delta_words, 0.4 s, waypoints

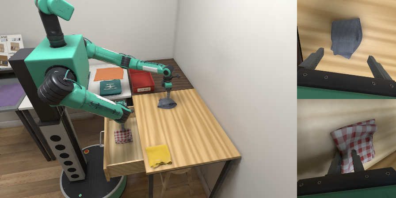R -215 1073 970, 9 86 -50, 17 -51 -84, 26. L 138 818 1117, -1 100 0, 14 1 -99, 110. Base. Camera 1739, 0 62 79, 100 1 0

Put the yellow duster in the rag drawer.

R right 10 up 162 away 3 tipaway 23 tipleft 4 L right 0
